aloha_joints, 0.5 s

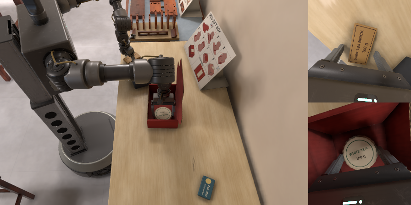R joints 98 27 -135 100 -68 1 95, 465 -354 23, -14 -32 -94, -91 42 -1, 100. L joints 91 16 -119 115 -67 -20 22, 450 150 19, 16 4 -99, 26 -97 0, 90. Torso joints 715. Base. Camera 165 -918 1028, 23 53 -82, 91 -40 0
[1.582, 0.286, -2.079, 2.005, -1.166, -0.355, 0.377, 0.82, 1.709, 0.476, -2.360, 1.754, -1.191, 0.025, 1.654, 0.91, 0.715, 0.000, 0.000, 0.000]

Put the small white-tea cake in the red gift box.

[1.575, 0.283, -2.080, 1.995, -1.165, -0.357, 0.380, 0.46, 1.691, 0.488, -2.330, 1.742, -1.214, 0.018, 1.637, 1.00, 0.715, 0.000, 0.000, 0.000]
